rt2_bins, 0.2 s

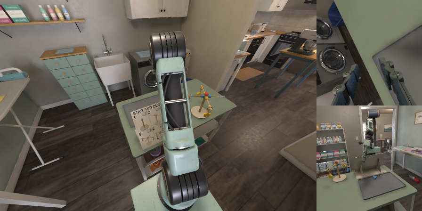R 683 -291 1117, 43 -40 -81, -82 21 -54, 45. Base. Head -27 44. Camera -7 97 1589, 64 -33 -70, -45 -89 0

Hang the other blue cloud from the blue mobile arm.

0 129 160 128 103 150 116 172 128 128 128 128 128
